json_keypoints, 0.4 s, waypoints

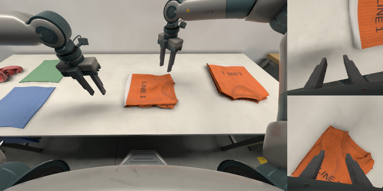R 621 -131 940, -2 -4 -100, -86 -51 4, 61. L 426 221 937, 0 -8 -100, -1 -100 8, 47. Base. Head 0 52. Camera 130 1 1290, 61 0 -79, 0 -100 0
{"right": {"points": [623.9, -126.4, 1060.1, 655.6, -110.2, 938.6, 586.5, -151.7, 941.8]}, "left": {"points": [425.5, 231.3, 1056.9, 425.2, 187.7, 940.1, 425.9, 254.6, 934.4]}, "base": [0.0, 0.0, 0.000], "head": [0.000, 0.907]}

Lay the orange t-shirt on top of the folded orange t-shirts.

{"right": {"points": [646.1, -34.9, 1054.4, 669.0, -19.1, 931.4, 620.4, -79.1, 939.1]}, "left": {"points": [439.5, 199.4, 1034.5, 438.3, 148.9, 920.6, 439.4, 215.4, 910.9]}, "base": [0.0, 0.1, 0.000]}
